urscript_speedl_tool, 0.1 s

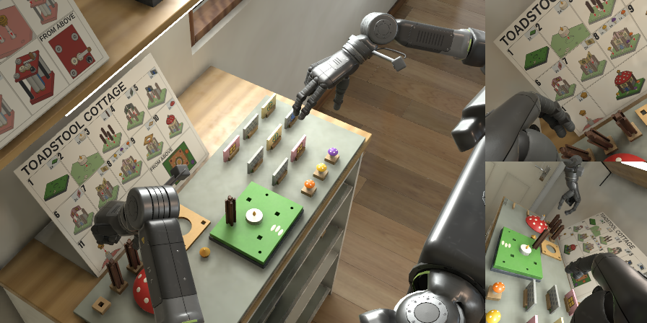R 172 978 999, -26 95 -17, -80 -31 -51, 96, tips 15 -12 123, 24 105 124, 6 106 125, -10 40 66, -21 39 60. L -230 995 657, 0 100 0, 85 -1 -52, 30, tips 15 -24 124, 23 -69 126, 6 -69 125, -10 -40 66, -22 -39 60. Base. Camera 2014, 0 76 65, 100 0 0

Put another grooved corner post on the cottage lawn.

speedl(in_tool([0.000, 0.000, 0.000, 0.00, 0.00, 0.00]), a=5) # right
rq_move(0) # right
set_thumb([0.000, 0.000, 0.000]) # right
set_index([0.000, 0.000, 0.000]) # right
set_middle([0.000, 0.000, 0.000]) # right
set_ring([0.000, 0.000, 0.000]) # right
set_little([0.000, 0.000, 0.000]) # right
speedl(in_tool([-0.109, -0.044, 0.091, 0.03, 0.02, 0.09]), a=5) # left
rq_move(174) # left
set_thumb([0.000, 0.000, 0.000]) # left
set_index([0.000, 0.000, 0.000]) # left
set_middle([0.000, 0.000, 0.000]) # left
set_ring([0.000, 0.000, 0.000]) # left
set_little([0.000, 0.000, 0.000]) # left
set_base([0.000, 0.000, 0.00])
